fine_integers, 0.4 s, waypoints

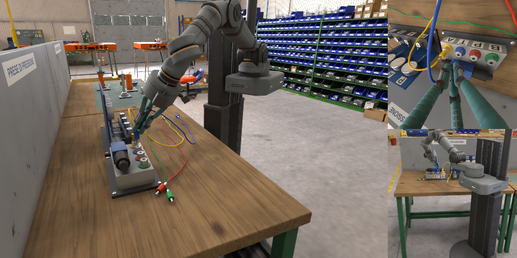R -38 -658 148, -55 -15 -82, 80 21 -57, 10. Base. Camera 553 -1135 432, -57 74 -36, 80 61 -1
-3798,-65824,14784,-16477,-21397,6674,1040,0,0,0

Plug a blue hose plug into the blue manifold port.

-3790,-65830,14319,-16265,-21363,6711,601,8,-6,1
